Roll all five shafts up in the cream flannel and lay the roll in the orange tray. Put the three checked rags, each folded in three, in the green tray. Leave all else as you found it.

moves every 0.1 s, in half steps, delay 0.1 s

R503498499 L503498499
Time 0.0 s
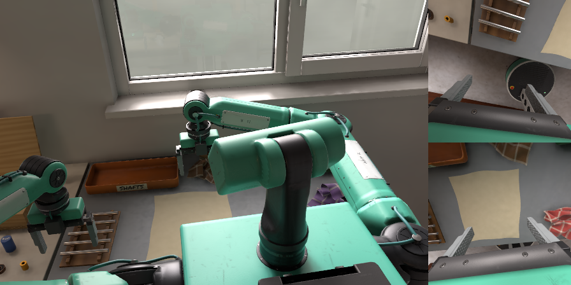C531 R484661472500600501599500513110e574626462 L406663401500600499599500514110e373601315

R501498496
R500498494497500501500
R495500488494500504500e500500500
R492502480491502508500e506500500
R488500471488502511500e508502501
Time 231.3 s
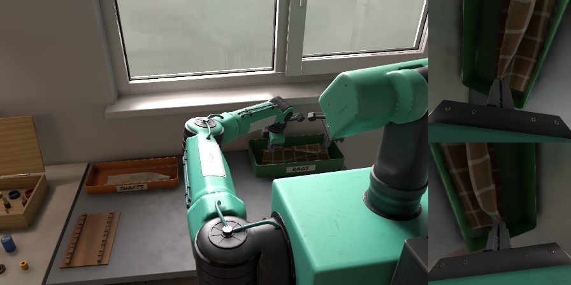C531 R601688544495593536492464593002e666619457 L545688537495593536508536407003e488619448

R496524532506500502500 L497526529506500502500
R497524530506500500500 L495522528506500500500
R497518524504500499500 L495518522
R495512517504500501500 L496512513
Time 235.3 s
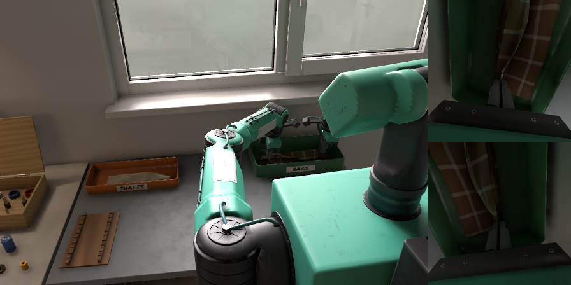C531 R601698550496596527491473596002e655625461 L545698543496596527509527404003e500628448

R496496520510500503500 L496498526510500501500
R497496516508500502500 L496500520508500502500
R497494510 L497500510506500502500
R499496502503500499500
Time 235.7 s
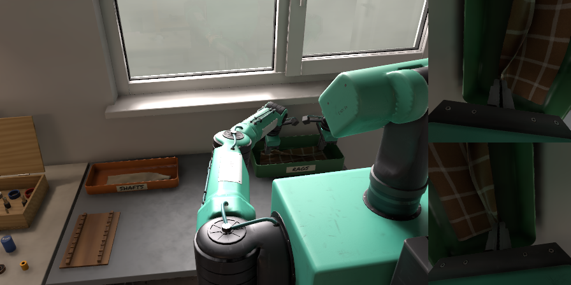C531 R600698555495594533492467594002e654626461 L544698549495594533508533406003e506630448

hold
hold
hold
hold
hold
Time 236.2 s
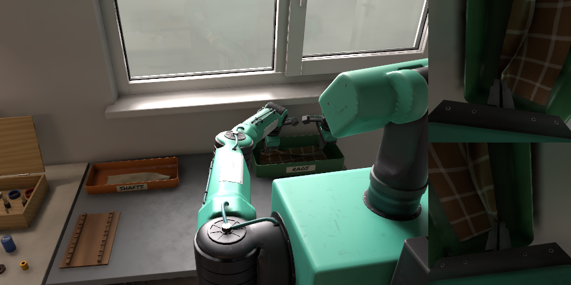C531 R600698556495594534492466594002e654626461 L544698550495594534508534406003e507630448

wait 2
R497502495 L498504493
R499508491 L499510489
R501506484496500499500 L499510483496500499500
R502500475492500499500 L500506475492500498500
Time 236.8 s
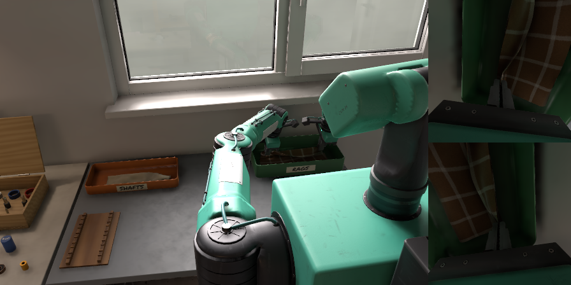C531 R600699555495594534491466594002e654626461 L544700549495594534508534406003e506630448

R501494469486500498500 L502500467486500498500
R501490465480500498500 L501498463480500498500
R501490463476500497500 L504496461476500497500
R503494465476498497500 L501496463477500495500
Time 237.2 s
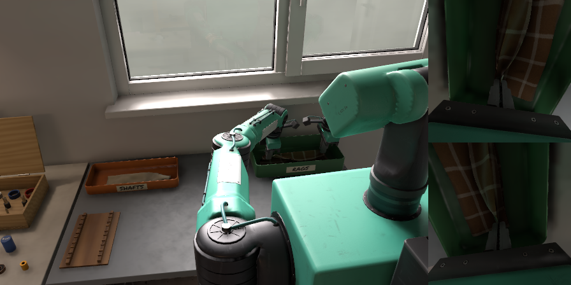C531 R601698548496597522491478597002e655626461 L545701543496597522509522403003e505631448

R500496473480500496500 L500496466480500496500
R500496479486500498500 L500496475486500498500
L501494484492500499500
R500496494498500499500
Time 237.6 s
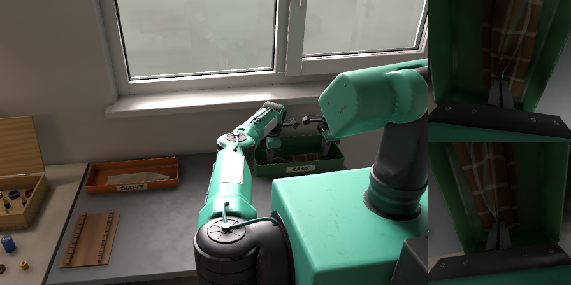C531 R601698543498600509491491599002e653625461 L546700538499600509509509401003e508631448

hold
hold
hold
L498498493
R499500497 L497500495
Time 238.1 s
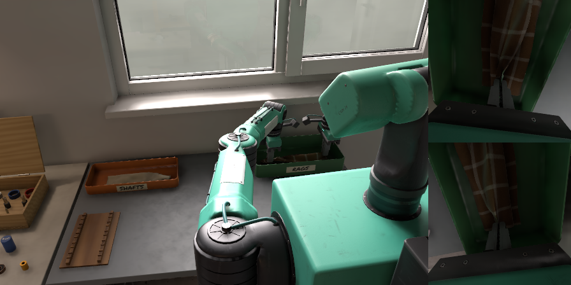C531 R601698543498600509491491599002e653625461 L546700537498600508509508401003e510631448

R500504500498500499500e482502505 L497502497
R499510502 L498504499
R497512501498500499500 L496506501498500499500
R497514501 L495506496e582510486
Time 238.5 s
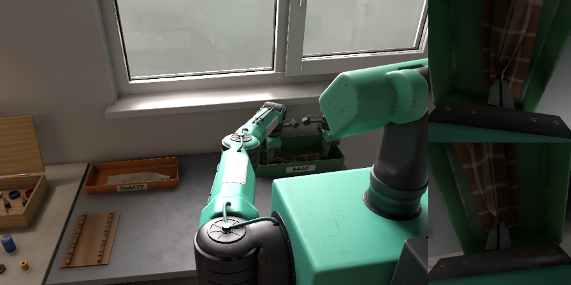C531 R601699544499600508491492599002e651625462 L546701538498600508509508401003e513632447

R499512504498500499500 Le549506490
R497508501
hold
R499498497
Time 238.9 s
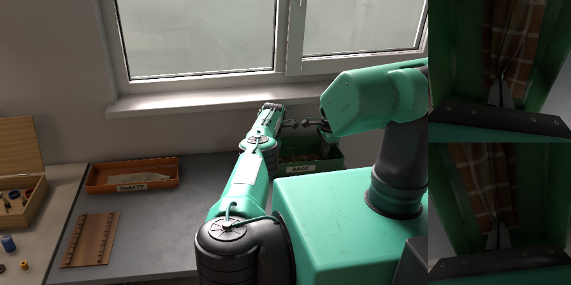C531 R601702545499600506491493599002e649627462 L546702539499600507509507401003e523632445

L497496489
hold
hold
hold
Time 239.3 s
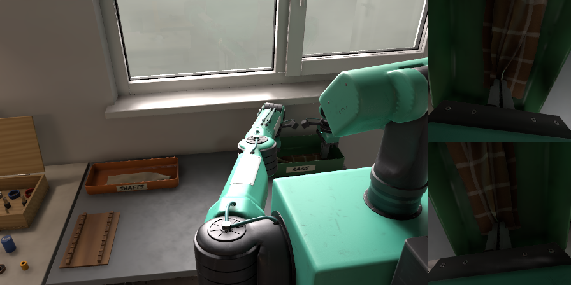C531 R601702545499600507491493599002e649627462 L545702539498600507509507401003e523632445

R498500499498500499500 L497498491e483504501
R497502501 L496500492504500499500e455508509
R497504503498500499500 L494502494506500500500e448512506
R497506503498500499500 L494504494508500501500e456512505
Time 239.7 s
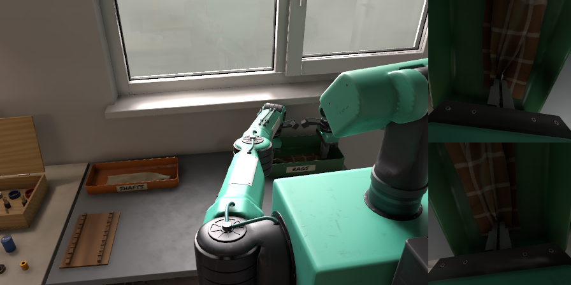C531 R601703545499600506491494599002e647628463 L546703539498600508509509401003e517633446

R499508504496500499500 L497506497508500501500
R501508504 L499506497508500501500
R499502504 L499504497509500499500
R497500501500500500500 L495502496
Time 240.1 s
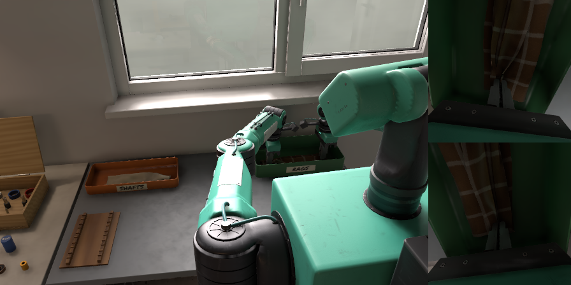C531 R601705547499600503491496600002e643629463 L545704539498599514509514401003e508635447

hold
hold
hold
R499500497
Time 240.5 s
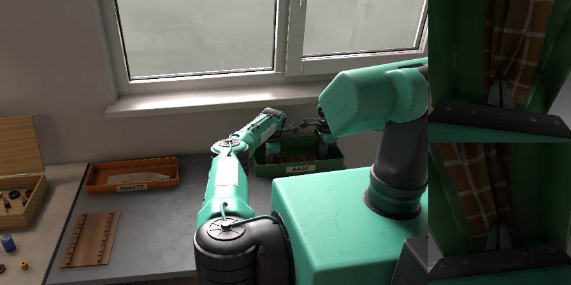C531 R601705547499600503491497600002e642630464 L545705539498599517509517402003e505635447

R499502497500500500510 L497498495502500501508
R500502494 L498498493
R500502487498500499508 L499496489500500500508
R500502485 L500494487
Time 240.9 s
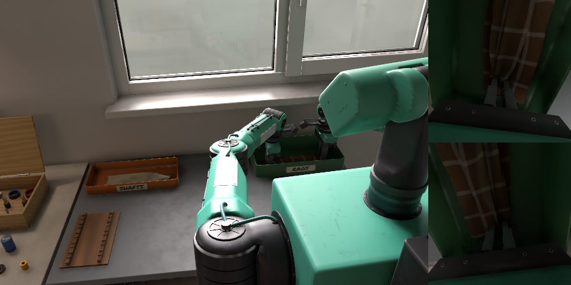C531 R601705547499600503491496600012e642630463 L545705539498598517509517402011e504635447

R500502487500500500508 L500494487500500500508
R500502487 L497496489
R500502487501500498509 L497496489500500500507
R502502488 L500494487
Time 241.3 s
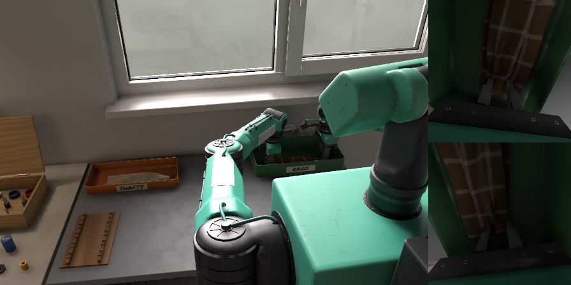C531 R601705545499600503491497600027e645630463 L545704537498599517509517402027e500635447

R500502485500500500508 L500494487500500500508
R500502485 L499496489
R500502487 L499496489
hold
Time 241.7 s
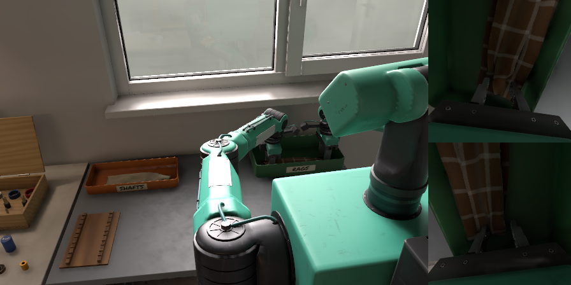C531 R601705543500600503491497600044e647629462 L545704535498599517509517402042e497635447

hold
hold
hold
R499502504 L499496496
R498502512 L497496495
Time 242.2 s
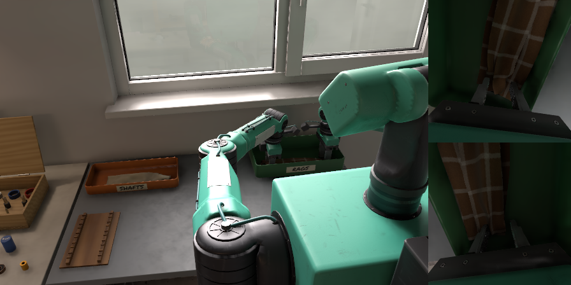C531 R601705543500600503491497600044e648629462 L545704535498599517509517402042e497635447

R496502520 L495494496501500498500
R495502523 L495492496499500496500
R496500520 L497490495500500494500
R498500514 L501488496500500494500
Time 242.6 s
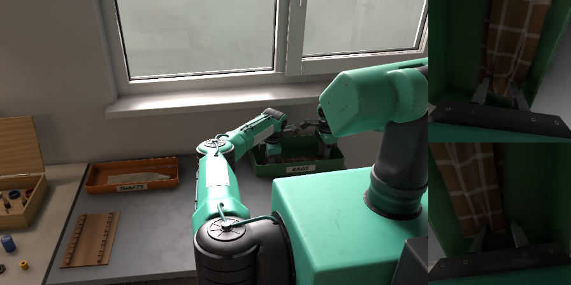C531 R601705547500600502491498600044e642630463 L545703534499599517509517402042e495635447

R500496506 L503484499499500491500
R500490500 L503482499495502488500
R499482497 L506480500493502483500
R500476494502500501492 L511480504492502479496
